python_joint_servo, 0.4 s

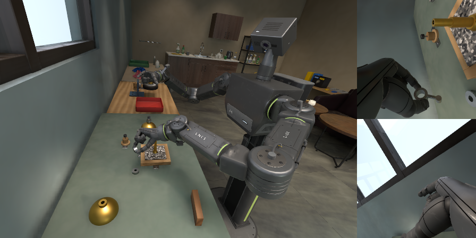R joints 17 52 6 110 107 -41 34, 526 -254 293, 18 97 -14, 95 -14 28, 59, tips 13 -10 104, 13 88 104, 5 37 62, -8 34 56, -17 33 50. L joints 79 37 -92 107 23 -49 14, 606 49 103, 71 22 -67, -38 92 -10, 9, tips 14 -24 104, 14 -54 105, 6 -38 53, -9 -35 47, -18 -35 43. Torso joints 723. Base. Camera 645 559 512, -32 -83 -46, -95 30 11
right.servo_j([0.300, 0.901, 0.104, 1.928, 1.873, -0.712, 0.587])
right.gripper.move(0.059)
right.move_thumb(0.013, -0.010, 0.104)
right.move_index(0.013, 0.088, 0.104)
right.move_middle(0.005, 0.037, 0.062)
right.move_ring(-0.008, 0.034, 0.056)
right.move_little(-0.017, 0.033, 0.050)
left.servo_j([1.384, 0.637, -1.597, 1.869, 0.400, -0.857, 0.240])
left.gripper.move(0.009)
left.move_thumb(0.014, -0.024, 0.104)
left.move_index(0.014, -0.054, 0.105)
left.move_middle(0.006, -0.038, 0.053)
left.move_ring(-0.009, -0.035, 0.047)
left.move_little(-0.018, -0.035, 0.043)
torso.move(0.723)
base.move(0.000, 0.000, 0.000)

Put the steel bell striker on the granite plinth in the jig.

right.servo_j([0.605, 0.896, -0.270, 1.837, 1.730, -0.818, 0.841])
right.gripper.move(0.031)
right.move_thumb(0.013, 0.011, 0.105)
right.move_index(0.013, 0.067, 0.105)
right.move_ring(-0.009, 0.034, 0.055)
left.servo_j([1.410, 0.693, -1.688, 1.956, 0.214, -0.818, 0.067])
left.gripper.move(0.000)
left.move_thumb(0.015, -0.035, 0.101)
left.move_index(0.015, -0.044, 0.102)
